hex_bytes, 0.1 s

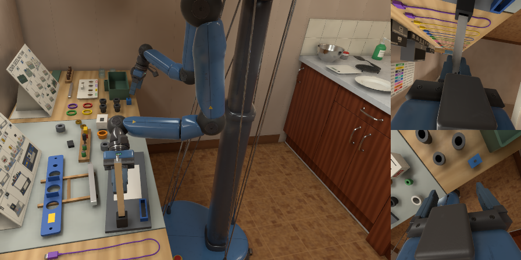R -274 685 1517, -26 97 -4, 15 8 99, 94. L -180 654 694, 18 51 -84, 98 -1 20, 19. Base. Camera 813, 4 52 85, 100 -8 0

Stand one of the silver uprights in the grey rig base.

800800800800800800000820804816800800800FFF800800800
